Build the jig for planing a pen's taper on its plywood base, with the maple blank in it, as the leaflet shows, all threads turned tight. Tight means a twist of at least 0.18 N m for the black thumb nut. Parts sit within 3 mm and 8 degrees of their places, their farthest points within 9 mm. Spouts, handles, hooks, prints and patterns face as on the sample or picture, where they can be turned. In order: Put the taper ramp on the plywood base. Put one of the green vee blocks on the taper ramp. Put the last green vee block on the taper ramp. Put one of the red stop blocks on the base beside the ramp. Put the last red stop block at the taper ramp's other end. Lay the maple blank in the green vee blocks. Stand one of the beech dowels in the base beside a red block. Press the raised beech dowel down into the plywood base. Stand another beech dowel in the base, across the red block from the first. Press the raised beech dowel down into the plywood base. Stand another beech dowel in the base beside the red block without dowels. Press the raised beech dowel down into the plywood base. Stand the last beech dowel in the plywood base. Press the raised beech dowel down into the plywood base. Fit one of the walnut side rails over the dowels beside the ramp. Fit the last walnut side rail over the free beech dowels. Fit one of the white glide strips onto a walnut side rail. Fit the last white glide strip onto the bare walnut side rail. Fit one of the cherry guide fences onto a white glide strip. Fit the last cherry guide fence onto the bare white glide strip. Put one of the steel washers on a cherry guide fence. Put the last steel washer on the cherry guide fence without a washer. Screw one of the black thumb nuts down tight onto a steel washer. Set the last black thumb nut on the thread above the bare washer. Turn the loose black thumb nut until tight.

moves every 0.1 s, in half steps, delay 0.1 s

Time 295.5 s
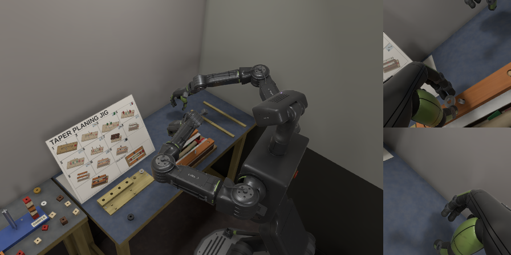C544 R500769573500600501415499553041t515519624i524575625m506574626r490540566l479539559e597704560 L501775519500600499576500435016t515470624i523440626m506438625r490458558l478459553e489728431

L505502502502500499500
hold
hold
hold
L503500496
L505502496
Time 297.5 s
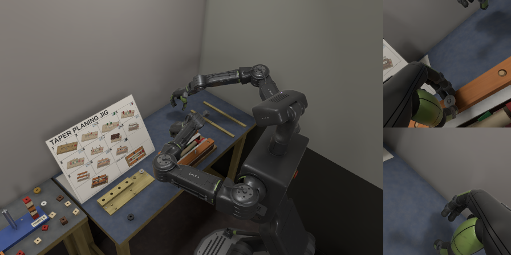C544 R500769573500600501415499553041t515519624i524575625m506574626r490540566l479539559e597704560 L502778519500600500576500435016t515470624i523440626m506438625r490458558l478459553e490729432

hold
L501502497496500502500
L502506499490500502500
L502506499490500502500t500493498i500505498l500499499
L501502497495500503500
hold
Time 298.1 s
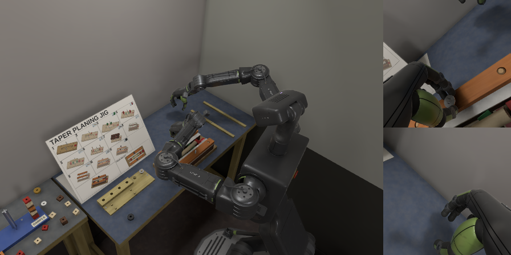C544 R500769573500600501415499553041t515519624i524575625m506574626r490540566l479539559e597704560 L502779519498600494576497435016t515470624i524440625m506438625r490458558l478459552e491729434

hold
Lt500496499i499502500m500503499
Lt500499500i499500500m500501500
Lt500502500i500498500m500498500
Lt500504500i500496500m500496500
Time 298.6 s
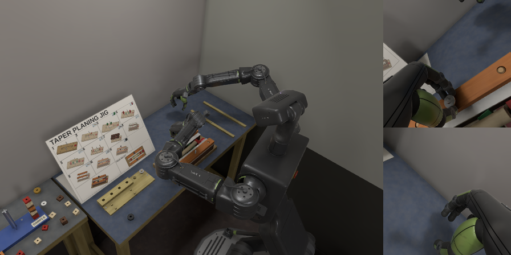C544 R500769573500600501415499553041t515519624i524575625m506574626r490540566l479539559e597704560 L502779519498600494576498435017t514470624i524440626m506438626r490458558l478458552e491729434

Lt500509500i500489500m500490500r500501502l500501501
Lt501511500i500486500m500488500r500501505l501502503
L501498497t501507500i500485500m500491500r500500504l500501502
Li500492500r500500504l501502503
Li500499500l501502503
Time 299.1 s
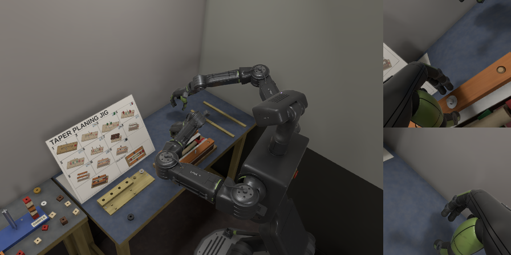C544 R500769573500600501415499553041t515519624i524575625m506574626r490540566l479539559e597704560 L502779519498600494576497435042t515481624i524424625m506425626r490458562l478460554e491729434

Ll501502503
Lr499500502l500500502
Li500501500
L500488496r500501501l500500501
L497468495r500501501l500500501
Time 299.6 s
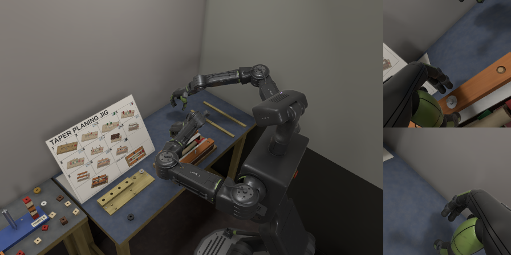C544 R500769573500600501415499553041t515519624i524575625m506574626r490540566l479539559e597704560 L503779519498600494576497435042t515481624i524425625m506425626r490459565l479461558e491729434

L483462482l500500501
L455478455502500499500
L432492435504500498500l501499501e461496426
L422498426504500498500e462496414
L421498424504500498500
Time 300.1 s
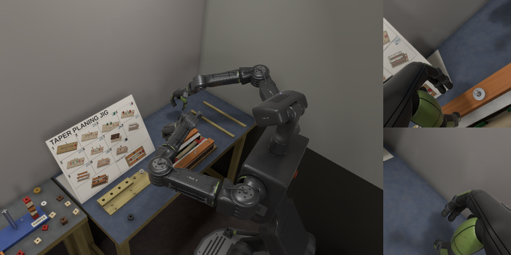C544 R500770573500600501415499553041t515519624i524575625m506574626r490540566l479539559e597704560 L489774507499600496576498435042t515481624i524425625m506425626r490460566l479461559e484726419

L422500428
L423510430502500499500
L423518430504500500500
L429530432e494516421
L436542437502500499500e499516432
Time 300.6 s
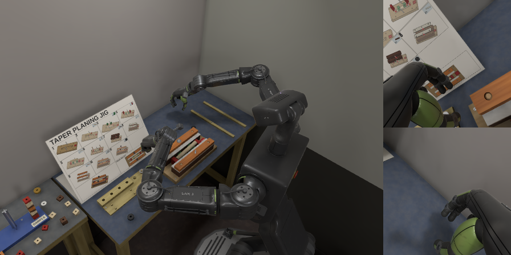C544 R500769573500600501415499553041t515519624i524575625m506574626r490540566l479539559e597704560 L467778488499600499576500435042t515481624i524425625m506425626r490460566l479461559e479729395

L448544449502500499500e502518448
L463540464e503516468
L480526481
L494510492
hold
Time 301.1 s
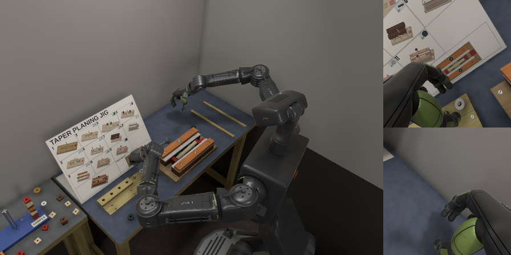C544 R500769573500600501415499553041t515519624i524575625m506574626r490540566l479539559e597704560 L458787479500600499576500435042t515481624i524425625m506425626r490460566l479461559e480733386

hold
hold
hold
L503498501
hold
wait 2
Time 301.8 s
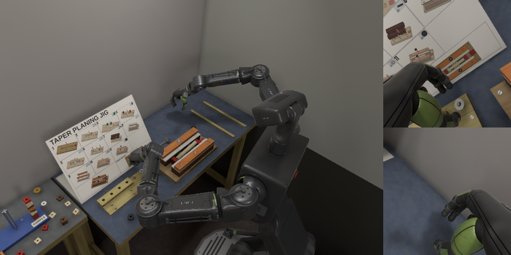C544 R500769573500600501415499553041t515519624i524575625m506574626r490540566l479539559e597704560 L459787480500600499576500435042t515481624i524425625m506425626r490460566l479461559e480733387

L499518498t500495500i500505500m501506500
L499538498502500499500
L499542498i500505500m500506500
L501536497t500496500i500505500m500506500
L501520497t500496500i500505500m500506500
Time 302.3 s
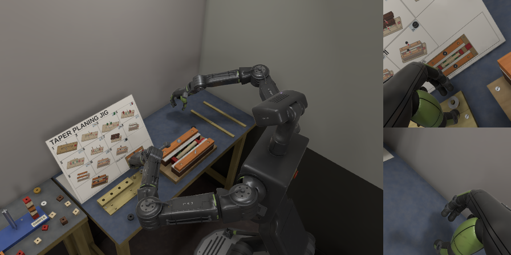C544 R500769573500600501415499553041t515519624i524575625m506574626r490540566l479539559e597704560 L458795480500600500576500435032t515477624i524430625m506431626r490460566l479461559e480736387

Li500505500m500506500
L502498499t500496500i500505500m500506500
Lt500496500i500505500m500506500
Lt500496500i500506500m500506500
Lt500501500i500506500m500501499
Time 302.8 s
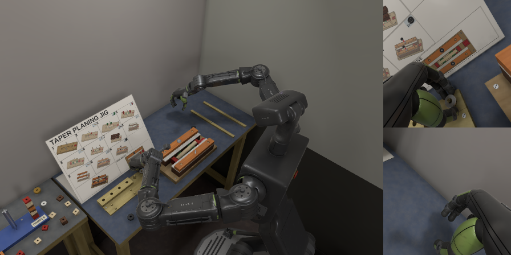C544 R500769573500600501415499553041t515519624i524575625m506574626r490540566l479539559e597704560 L458797480500600500576500435019t515472625i524438626m507439626r490460566l479461559e481738387

Lt500499500i500502500m500503499
Lt500494499i499502499m500504498l500500499
Lt500491498m500505498r500500497l500500497
Lt500493498
Lr500500497
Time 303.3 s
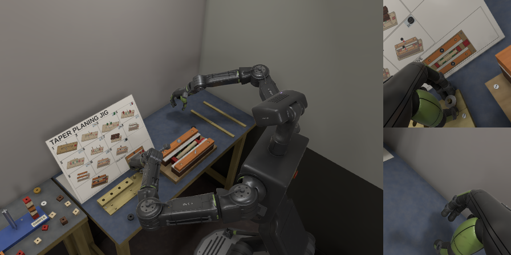C544 R500769573500600501415499553041t515519624i524575625m506574626r490540566l479539559e597704560 L458797480500600500576500435017t515471624i524439626m507440626r490460564l479461557e481738387

Li500503499r500500497l500499498
L504494498
L506480499
L514462502r500499498l500500498
L537448509t501493499
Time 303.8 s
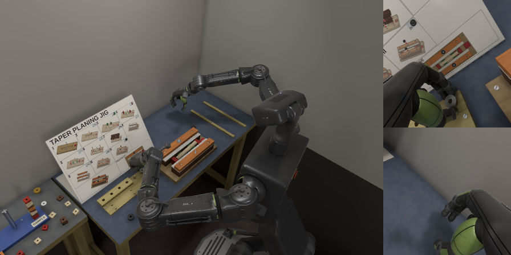C544 R500769573500600501415499553041t515519624i524575625m506574626r490540566l479539559e597704560 L460793480500600500576500435017t515472624i524439625m507440626r490460561l478460555e480736387

L558438515r500499498e495472522
L570432523i499503499m499504499l501499499e495468531
L578432525t501492498r500499499e496472539
L587446526i499504499r500499499e499478549
L595462529t500492498l500500499
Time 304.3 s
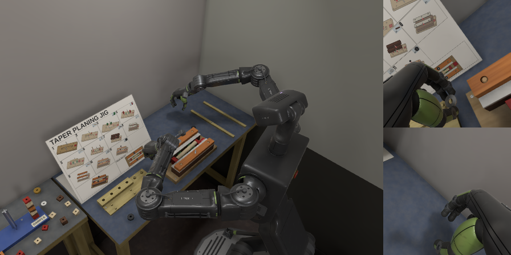C544 R500770573500600501415499553041t515519624i524575625m506574626r490540566l479539559e597704560 L479776487500600500576500435016t516471624i524439625m506441626r490458559l479459553e479729395

L600480531
L600492531
L600498531
L602498530
L598498530e528500584
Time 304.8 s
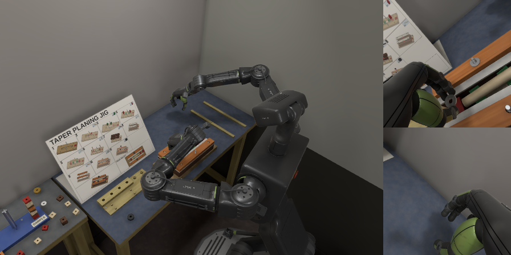C544 R500769573500600501415499553041t515519624i524575625m506574626r490540566l479539559e597704560 L507774496500600500576500435016t516471624i524439626m506441626r490458558l478459552e483730415

L590500527e528496575
L566504518e527502558
L542508509
L519506502
hold
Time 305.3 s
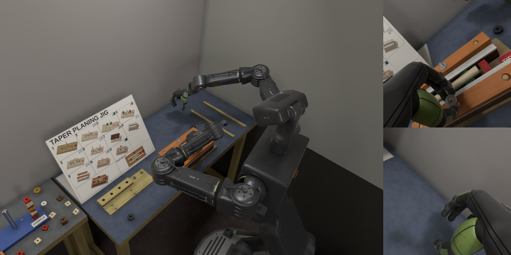C544 R500770573500600501415499553041t515519624i524575625m506574626r490540566l479539559e597704560 L523775501500600500576500435016t516471624i524439626m506441626r490458558l478459552e488730428

hold
L501498497
hold
L503502496
L502504495
L500506496
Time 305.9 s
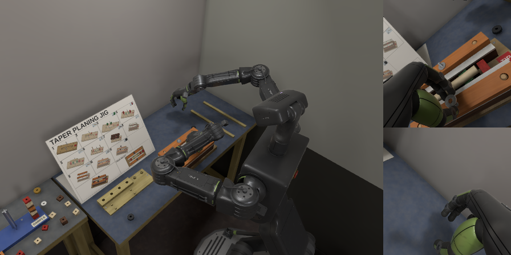C544 R500769573500600501415499553041t515519624i524575625m506574626r490540566l479539559e597704560 L523776501500600500576500435016t516471624i524439626m506441626r490458558l478459552e488730429

L500506496
L501506497
L501504497
L501502497
hold
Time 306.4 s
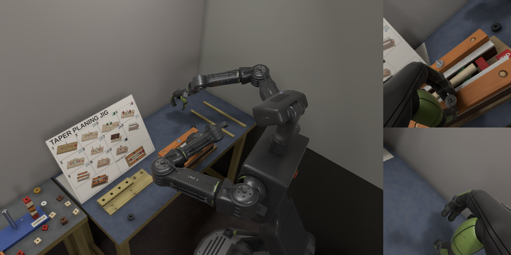C544 R500769573500600501415499553041t515519624i524575625m506574626r490540566l479539559e597704560 L523778501500600500576500435016t515471624i524439626m506442626r490458558l478459552e488732428

Lm500503499r500500499
Lt500501501m500501500r500500501l500500501
Lt499501502i501502501m500503501r500502508l501502507
Lt499500502m500503501
Lt500497501i500503501m500504501
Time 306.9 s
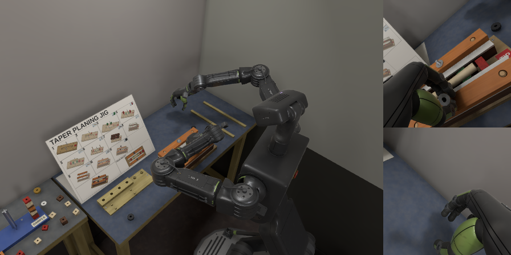C544 R500769573500600501415499553041t515519624i524575625m506574626r490540566l479539559e597704560 L523778501500600500576500435006t515466624i524444625m506446625r490459562l479461556e488732428

L498496496t500494500i500505500l500500502
Lt500493500i500505500
Lt500496499i500502499m500502499
Lt500492497i499503498m500503498r500500498l500500499
Lr500500497l501500497
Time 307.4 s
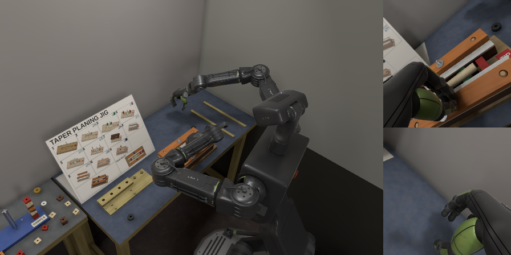C544 R500769573500600501415499553041t515519624i524575625m506574626r490540566l479539559e597704560 L523778501500600500576500435000t515463625i524448626m506450626r490460566l479461559e488732428

L499502498t501490497i499504499m500504498
L499506498r500500497
L499506498m500503499r500500497l500500498
L499498498l500500498
Lr500500497l500500498
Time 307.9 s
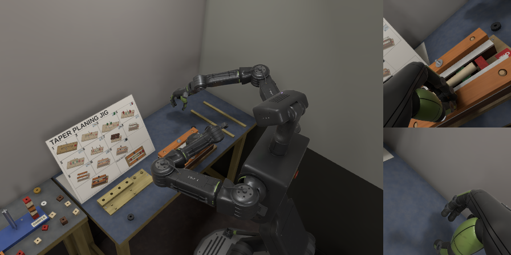C544 R500769573500600501415499553041t515519624i524575625m506574626r490540566l479539559e597704560 L523778501500600501576500435000t515462625i524449625m506453624r490460562l479461556e488732428

hold
Lr500499498l500499498
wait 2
Lr500499499l500499499
Lt500499499i500496500m500493501r500500501l500500501
Lt500512500i501485501m501484501r500500502l500501504
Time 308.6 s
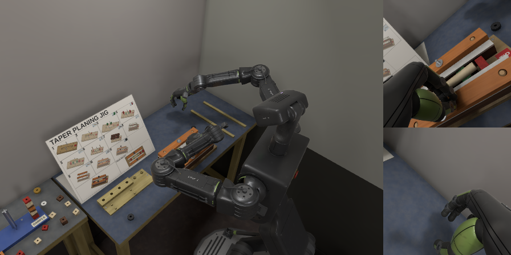C544 R500769573500600501415499553041t515519624i524575625m506574626r490540566l479539559e597704560 L523778501500600500576500435000t515462625i524449625m506452624r490459558l479460553e488732428

Lt500521500i501479501m501472503r500501506l500501503
L499498498t500521500i500483500m500478501l501502503
Lt500513499i499486499m500484500r500500504l501501503
Lm499494499r500500502
Lt500501500r500500502
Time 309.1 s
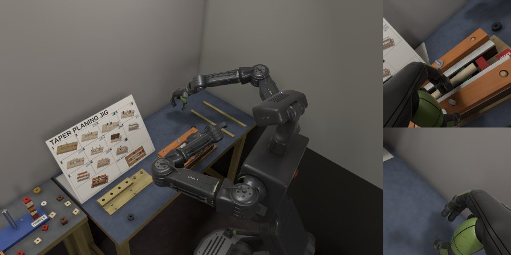C544 R500770573500600501415499553041t515519624i524575625m506574626r490540566l479539559e597704560 L522778501500600500576500435043t515483624i524426625m507425625r491460564l479462558e488732428

hold
Ll500499501
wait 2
L500494496
L500480496
L497462495
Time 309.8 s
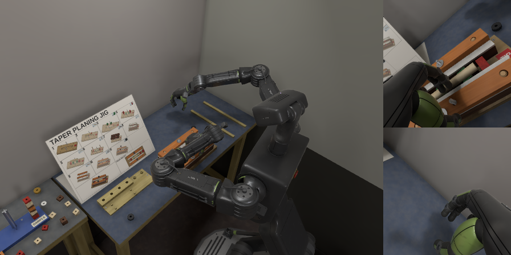C544 R500769573500600501415499553041t515519624i524575625m506574626r490540566l479539559e597704560 L522776501500600501576500435046t515484625i524423625m506423625r491460566l479461559e488731428

L489448481
L475440465
L460448448
L453462436
L449480433e476486421
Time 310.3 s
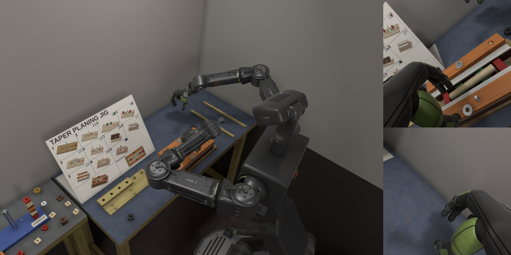C544 R500769573500600501415499553041t515519624i524575625m506574626r490540566l479539559e597704560 L514763490500600501576500435046t515484625i524423625m506423625r491460566l479461559e483725416

L453494438
L465498452
L476500467
L490498483499498503500
hold
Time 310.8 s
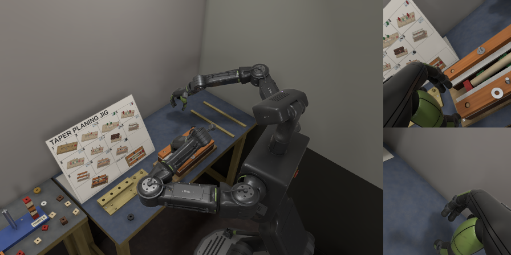C544 R500769573500600501415499553041t515519624i524575625m506574626r490540566l479539559e597703560 L505763479500600500576501435046t515484625i524423625m506423625r491460566l479461559e479725401

L502498499500500500500
hold
hold
hold
Lt500503500i499496501m500504498
Lt500511501i497486502m499520487
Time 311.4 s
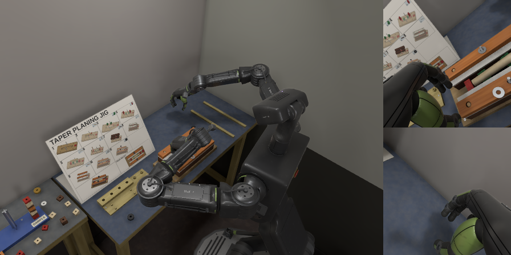C544 R500769573500600501415499553041t515519624i524575625m506574626r490540566l479539559e597703560 L505763479500600500576500435046t515484625i523423625m506424625r491460566l479461559e479725401

Lt500521500i495477500m499528471
Lt500525498i494476497m500528458
Li494485497m501514464
Lt500510498i498493498m500505478
Li498498499m501501491
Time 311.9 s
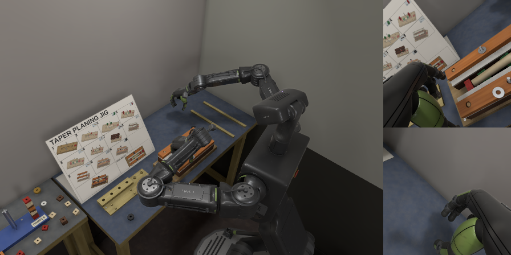C544 R500769573500600501415499553041t515519624i524575625m506574626r490540566l479539559e597703560 L505763479500600500576500435071t515511623i516395624m506456578r491460566l479461559e479725401

Lm500500497
Lm501500499
L504498498t500488502i499512502
L513498509t500484500i500518497
L527498525t500485499i500517496
L543502540499500498500t500490494i500514486
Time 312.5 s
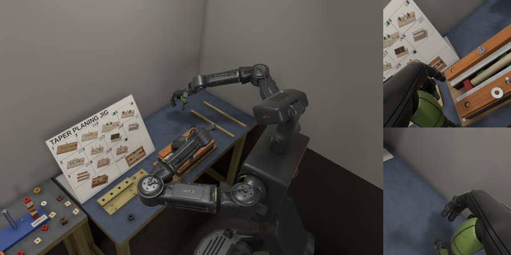C544 R500769573500600501415499553041t515519624i524575625m506574626r490540566l479539559e597703560 L507763480500600500576500435057t515503625i515406625m506456575r491460566l479461559e480725403

L551510547t501490488i501512485
L546532542497502499500t501489485i501510489
L534548530t501490487i502508495
L521546517t500493493i500503499
L511532506t500497498i500503500e504514509
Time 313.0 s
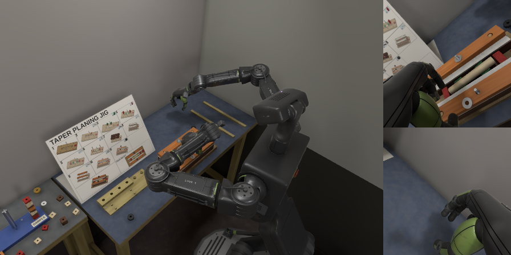C544 R500770573500600501415499553041t515519624i524575625m506574626r490540566l479539559e597703560 L518770492501600498575498434029t516484609i516425608m506456575r491460566l479461559e484729420

L506516499502500499500i500501500
Lt500497499i500503499m500500498r499500499l500500499
Lt500497500i500501500m500500499r499500500l500500501
Lt500498499i500502499l500500499
Li500499500m500500501l500500501
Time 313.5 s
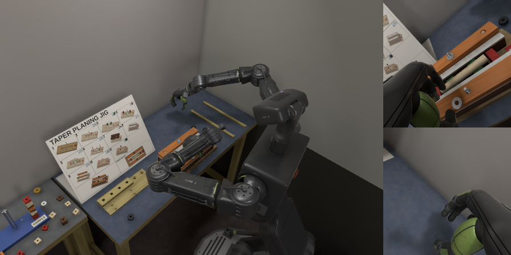C544 R500769573500600501415499553041t515519624i524575625m506574626r490540566l479539559e597703560 L519774493501600499576499434021t516479606i517429607m506456573r490460566l479461559e485731421

Lt501499500i500499500
L499500498
L499512498
L498526496
L500532496499500498500
L500530496
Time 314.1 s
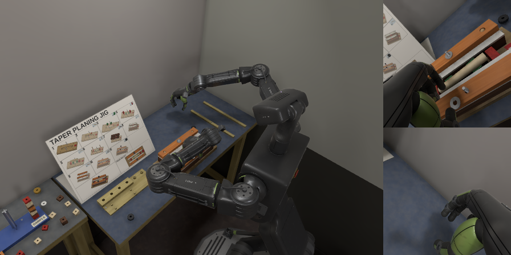C544 R500769573500600501415499553041t515519624i524575625m506574626r490540566l479539559e597703560 L519777493501600499576498434021t517478606i517428607m506456574r490460566l478461560e485732421

L500524496
L501518497
hold
hold
Lt500499500i500501500
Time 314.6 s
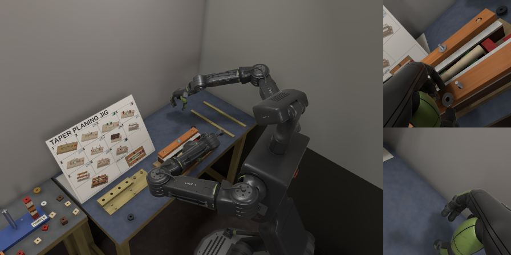C544 R500769573500600501415499553041t515519624i524575625m506574626r490540566l479539559e597703560 L519784493502600499575498434021t517478606i517428607m506456574r490460566l478461560e486736420

Lt500495500i500505500
hold
Li500505501
Li500505501
Lt500499500i500505500
Lt500503500i501506500
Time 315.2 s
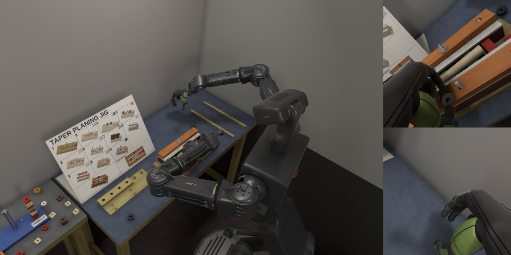C544 R500769573500600501415499553041t515519624i524575625m506574626r490540566l479539559e597703560 L519784493502600499575498434012t517473607i517435608m506456574r490460566l478461560e486736420

Li501506500
Li501505500
Li501506500
Lt500501500i501506500
Lt500499499i500501499
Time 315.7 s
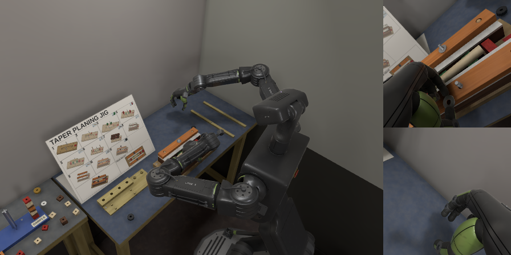C544 R500769573500600501415499553041t515519624i524575625m506574626r490540566l479539559e597703560 L519784493502600499575498434012t517476607i519442608m506456574r490460566l478461560e486736420

Lt500495499i500502498m500500499r500500499l501500499
Lt500494498i500502497m500500497r500500497l501500497
Li501504497
Lt501497498i501506497m500500497r500500497
Lm500500497r500500497l501500498
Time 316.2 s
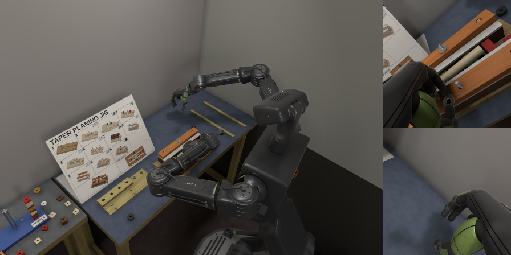C544 R500769573500600501415499553041t515519624i524575625m506574626r490540566l479539559e597703560 L519783493502600499575498434010t517473607i518441609m507456572r490460563l479461557e486736420

Lm500500497l501500498
hold
Lm500500497r500500497l500500498
L501490497
L500476500
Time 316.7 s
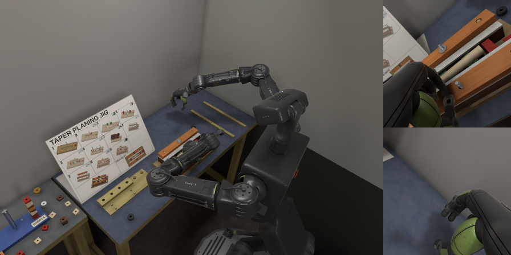C544 R500769573500600501415499553041t515519624i524575625m506574626r490540566l479539559e597703560 L519783493502600499575498434010t517473607i518441609m507456567r490460560l479461554e486736420

L506466513m500499498r500499499l500499499
L514464529t499499499i501505498r500498499
L516476534m500499500r500498500
L512494530m500501502r500499501l500500501e514492531
L508504516e508496516
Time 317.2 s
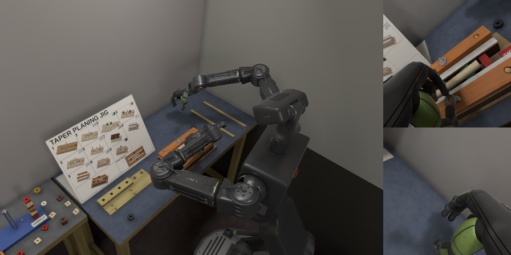C544 R500769573500600501415499553041t515519624i524575625m506574626r490540566l479539559e597703560 L522777499502600498575497434011t518474607i518442609m507455565r490459559l478460553e488733426

Lr500500501
hold
hold
hold
L499500498
L495504498
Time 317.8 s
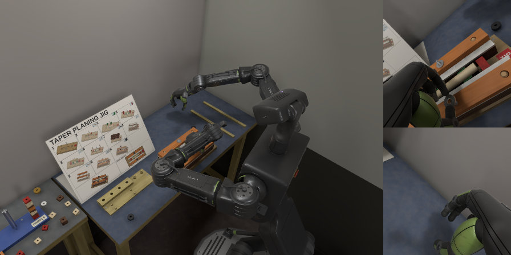C544 R500769573500600501415499553041t515519624i524575625m506574626r490540566l479539559e597703560 L522777501502600499575498434010t518474607i518442609m507456567r490459560l478460554e488732428

L494508496
L498508496
L501508497
L501508497
L501510497
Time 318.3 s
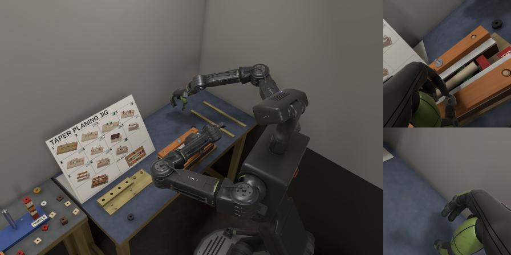C544 R500769573500600501415499553041t515519624i524575625m506574626r490540566l479539559e597703560 L521780501502600499575498434010t518474607i518442609m507456567r490459560l478460554e488734427

L501510497
L501508497
L501508497
L501506497
hold
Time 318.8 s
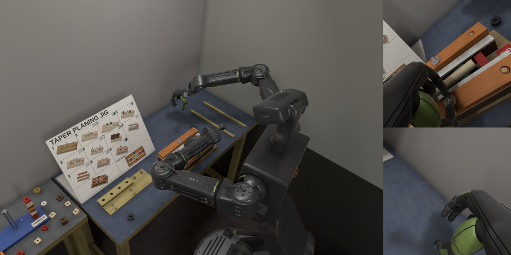C544 R500769573500600501415499553041t515519624i524575625m506574626r490540566l479539559e597703560 L521783501502600499575498434010t517474607i518442609m507456567r490459560l478460554e489736427

hold
Lt499499499m500500501r500500501l501500501
Li500502499
Lt500501500i500499500m500500499r500500499l500500499
Lt500502500i500497500m500500499r500500499l499500499
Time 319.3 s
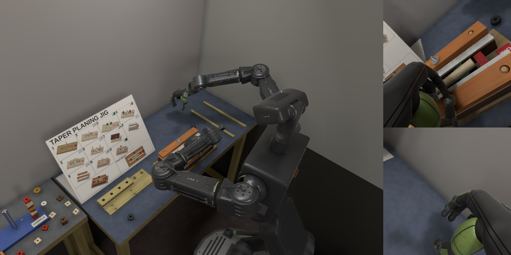C544 R500769573500600501415499553041t515519624i524575625m506574626r490540566l479539559e597703560 L521783501502600499575498434010t517474607i518442609m507457568r490459561l479460555e489736427

Lt500505500i500495500
Lt500507500i499488499m500500503r500500502l500500502
Lt500502499m500500505r500500503
Lt500498499i499493499m500500506r500500503l500499503
Ll501500502
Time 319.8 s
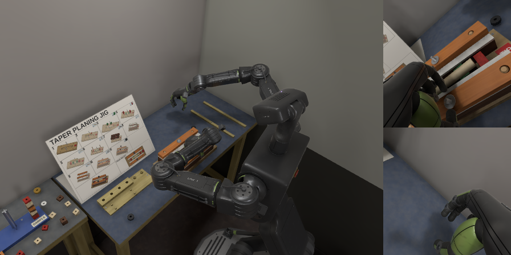C544 R500769573500600501415499553041t515519624i524575625m506574626r490540566l479539559e597703560 L521783501502600499575498434022t517480607i518430608m507457570r490459562l478460556e489736427

Lr500500502
Lm500500501r500500502l500500501
L500490496l500500501
L500480496r500500502
L501474497r500501501
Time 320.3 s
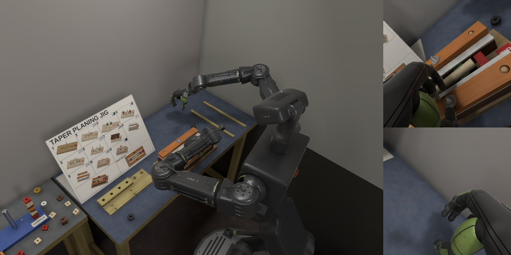C544 R500769573500600501415499553041t515519624i524575625m506574626r490540566l479539559e597703560 L521782501502600499576498434019t517477606i517429608m507457574r490459564l478460558e488735427

L501474497r500501501
L501480497r500501501l500501501
hold
hold
Ll501500501
